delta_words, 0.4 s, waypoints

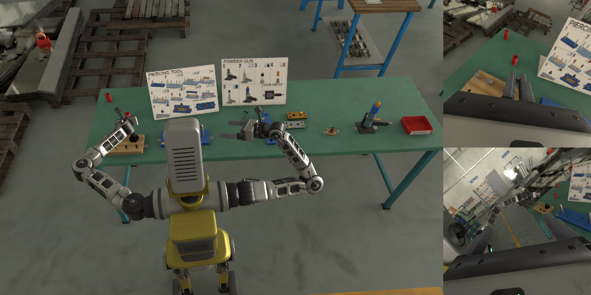R 16 1018 890, -95 20 24, 30 36 88, 110. L -527 1277 1193, -28 53 80, 94 0 33, 9. Base. Camera 1518, -1 79 61, 100 1 0

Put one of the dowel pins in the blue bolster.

R right 0 L right 148 away 38 cw 6 close 8
